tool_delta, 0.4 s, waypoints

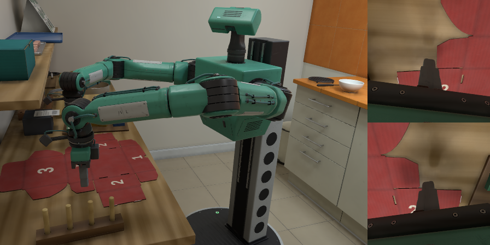R -404 494 1176, 0 100 -1, -52 1 86, 0. L -267 492 817, 0 100 0, -19 0 98, 0. Base. Camera 538, 1 34 94, 100 -4 0

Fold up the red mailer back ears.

R501500501 L501500502 B500500500
